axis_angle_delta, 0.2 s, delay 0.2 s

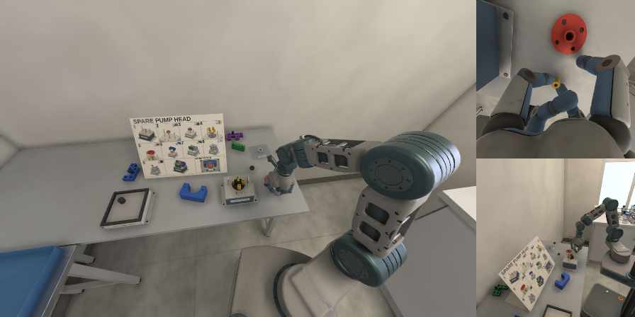R 416 78 889, 0 0 -100, -14 -99 -1, 10, tips 0 -16 156, 62 0 158, 0 14 157, 24 0 98. Base. Head 12 49. Camera 17 179 1544, 65 13 -75, 20 -98 0

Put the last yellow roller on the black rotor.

position: -0.3 1.9 6.3; rotation: -0.02 0.03 1.00 11.9; gripper: 0.0; thumb: 0.0 0.6 -0.3; index: 0.0 0.0 0.0; middle: 0.0 -0.7 -0.3; ring: 0.0 0.0 0.0
base: 0.0 0.0 0.0
